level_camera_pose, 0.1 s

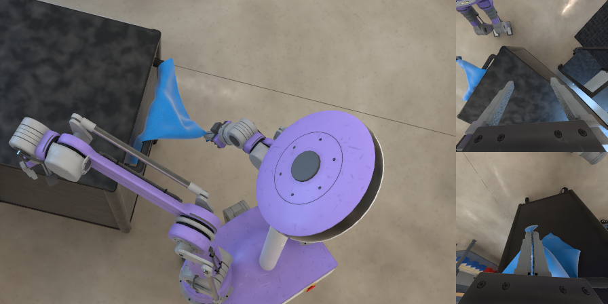R 131 1865 608, -36 90 25, -57 0 -82, 3. L -297 1517 398, 0 100 0, -85 0 -53, 80. Camera 2676, 10 95 28, 99 -10 0
R533966402464590525443500418003 L426879350500600500415500447080

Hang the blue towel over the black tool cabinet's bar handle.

R527977403468592523443500418005
